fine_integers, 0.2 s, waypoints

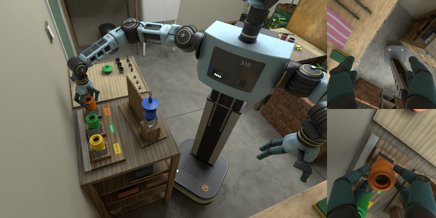R 392 -601 955, 0 0 -100, -100 5 0, 50, tips 18 -33 131, 19 33 131, -19 33 131, -19 -33 131. L 341 277 1153, 0 0 -100, 0 -100 0, 112, tips 19 66 131, 19 -66 131, -19 -66 131, -19 66 131. Base. Camera 812 89 1708, -59 -33 -74, -54 84 5
39229,-60100,95540,-21669,22710,-7,5005,1837,-3327,13074,1857,3297,13071,-1857,3314,13095,-1857,-3280,13077,34121,27707,115300,-31398,0,34,11170,1857,6611,13104,1857,-6611,13102,-1857,-6611,13103,-1857,6614,13101,0,0,0

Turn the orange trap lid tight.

39171,-60075,95563,-27817,14538,26,5003,1834,-3346,13076,1857,3241,13078,-1857,3310,13102,-1857,-3310,13081,34111,27700,115304,-31398,0,44,11170,1857,6611,13104,1857,-6611,13102,-1857,-6611,13103,-1857,6615,13101,11,2,1
